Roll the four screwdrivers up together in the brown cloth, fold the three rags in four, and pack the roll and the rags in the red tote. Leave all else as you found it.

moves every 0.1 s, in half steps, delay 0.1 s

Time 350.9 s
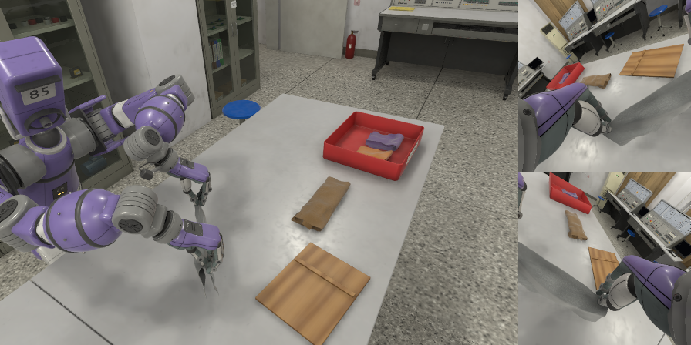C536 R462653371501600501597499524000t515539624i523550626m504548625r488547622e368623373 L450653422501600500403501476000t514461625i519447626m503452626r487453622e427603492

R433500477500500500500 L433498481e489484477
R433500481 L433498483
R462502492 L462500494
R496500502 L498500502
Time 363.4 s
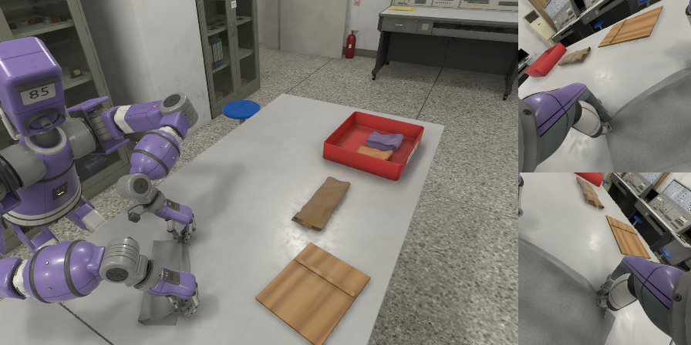C536 R442687365493600498598508520000t515537625i522551626m504549626r487555621e349642354 L431686418493600498402492480000t515461625i521446626m504447626r488452621e429615484

R496504498t502523491i498485494m501494497 Lt500496499i500507498m500506499
Rt503529487i497482492m501492496 L498504500t501487495i499508497m500504498
R500504500 Lt502477491i498513495m500506497
L498504500t503469486i498517492m501508495
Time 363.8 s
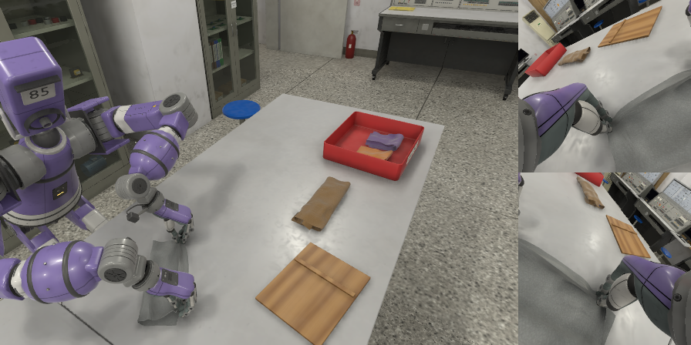C536 R441687365492600498598508520000t515538625i523549625m504548625r487547621e348642354 L431686418492600498402492480000t515461625i521448626m504449626r488453621e429615483

hold
hold
hold
hold
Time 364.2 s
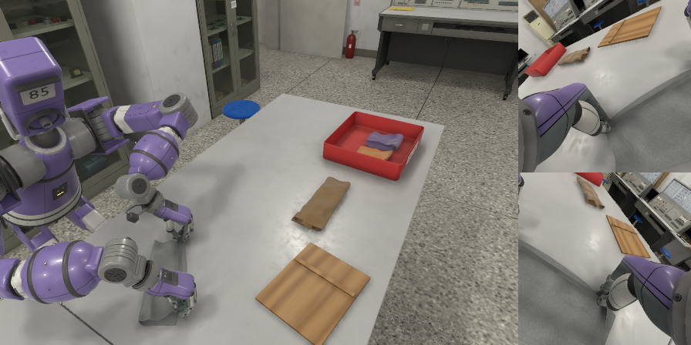C536 R441687365492600498598508520000t515538625i522550625m504548625r487547621e348642354 L431686418492600498402492480000t513460625i517446626m505449626r488453621e429615483

hold
R500496500 L498498502
R498490500 L498492502
R498486500500500498500 L498486500
R496482500e492484494 L496482500500500498500
